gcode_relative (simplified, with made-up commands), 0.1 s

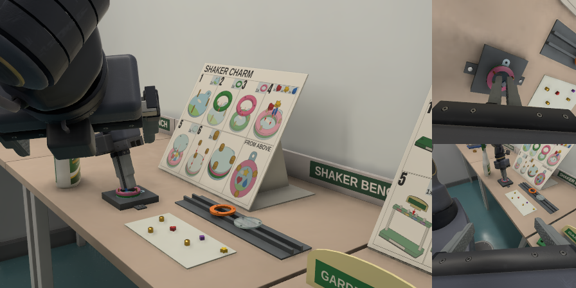R 279 -92 266, 25 82 -51, 96 -25 8, 110. L 448 433 40, 15 -27 -95, 47 -83 31, 7. Camera 200 -570 370, 40 89 -23, 91 -41 1

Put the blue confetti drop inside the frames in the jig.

T2 G91 G1 X-0.7 Y0.5 Z-1.3 A0.0 B0.0 C0.0 S5.2
